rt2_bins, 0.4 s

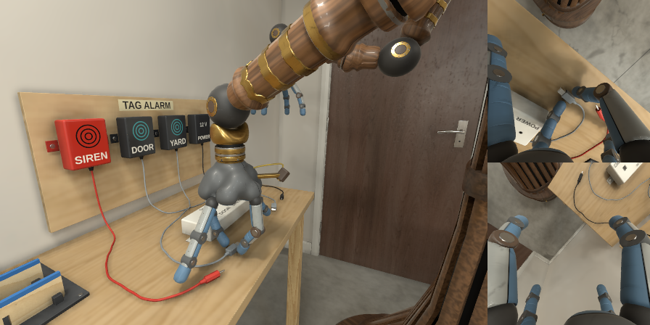R 585 43 291, 1 3 -100, 95 30 2, 195, tips 0 -110 179, 109 0 179, 0 109 179, -109 0 179. L 281 505 25, 0 0 -100, -97 -25 0, 25, tips 0 23 179, 144 0 160, 0 -22 179, -138 0 164. Base. Camera -78 767 302, 75 -62 -23, -64 -77 -1

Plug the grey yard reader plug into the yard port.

0 128 128 128 128 128 128 0 128 128 128 128 128 128 128 128 128 128 128 128 128 128 124 128 128 128 223 128 128 128 128 128 128 128 128 128 128 128 128 128 128 128
